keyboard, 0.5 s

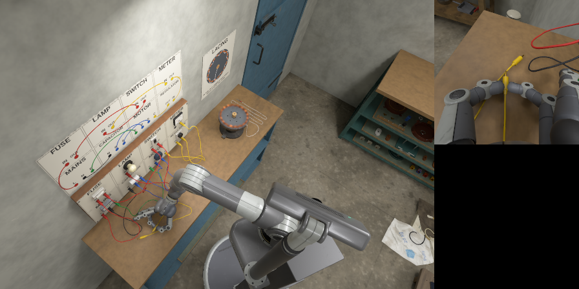R -218 1547 429, -44 64 -63, -87 -15 47, 5, tips 0 -16 159, 30 110 168, 0 12 161, -30 116 164. Base. Camera 2381, 6 85 53, 100 -7 0

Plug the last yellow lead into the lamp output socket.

> d9 r12 s6 x5 thumb 0 -6 4 index 0 -2 1 middle 0 9 8 ring 0 -7 5
